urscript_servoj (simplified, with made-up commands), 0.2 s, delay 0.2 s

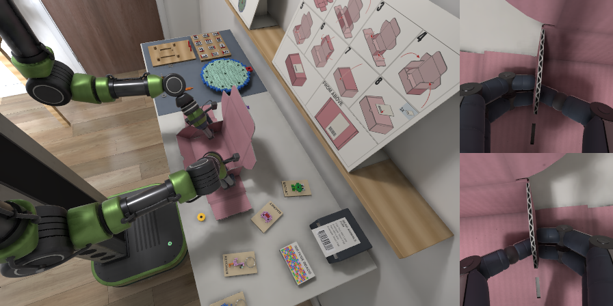R joints -10 -12 99 41 -62 78, 475 -99 16, 44 0 -90, 1 -100 0, 0, tips 0 -8 127, 12 7 129, -12 7 131. L joints -8 -12 100 41 -63 78, 474 110 16, 44 1 -90, 1 -100 0, 0, tips 0 6 128, 12 -8 129, -12 -8 132. Torso joints 682. Base. Camera 346 -415 723, 20 49 -85, 95 -32 3
right: servoj([-0.1667, -0.2040, 1.7319, 0.7160, -1.0866, 1.3624])
right: rq_move(255)
right: set_thumb([0.000, -0.008, 0.127])
right: set_index([0.012, 0.007, 0.129])
right: set_middle([-0.012, 0.007, 0.131])
left: servoj([-0.1411, -0.2144, 1.7422, 0.7170, -1.0919, 1.3569])
left: rq_move(255)
left: set_thumb([0.000, 0.006, 0.128])
left: set_index([0.012, -0.008, 0.129])
left: set_middle([-0.012, -0.008, 0.132])
set_torso([0.682])
set_base([0.000, 0.000, 0.0000])

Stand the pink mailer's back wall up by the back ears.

right: servoj([-0.1723, -0.2150, 1.7209, 0.7242, -1.0575, 1.3419])
right: set_thumb([0.000, 0.003, 0.120])
right: set_index([0.012, -0.002, 0.124])
right: set_middle([-0.012, -0.005, 0.123])
left: servoj([-0.1441, -0.2287, 1.7314, 0.7271, -1.0604, 1.3305])
left: set_thumb([0.000, -0.006, 0.120])
left: set_index([0.012, 0.002, 0.124])
left: set_middle([-0.012, 0.004, 0.124])
set_base([0.000, 0.000, -0.0001])
